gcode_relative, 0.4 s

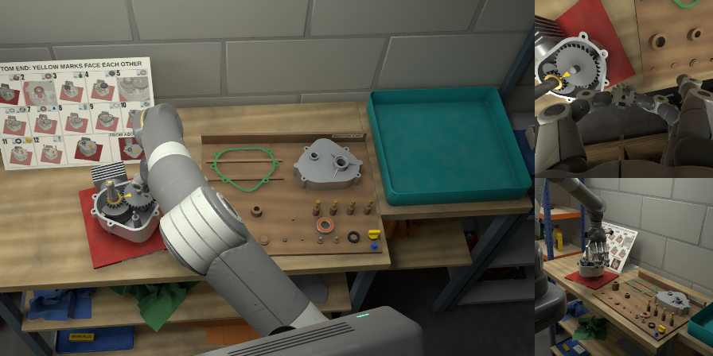R 610 251 181, 0 0 -100, -42 -91 0, 37, tips 0 -31 158, 30 95 177, 0 29 160, -30 94 176. Base. Camera -160 240 1441, 52 -15 -84, -21 -98 4

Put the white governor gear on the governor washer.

G91 G1 X4.4 Y79.1 Z-3.3 A-0.1 B-0.2 C16.4 S22.0
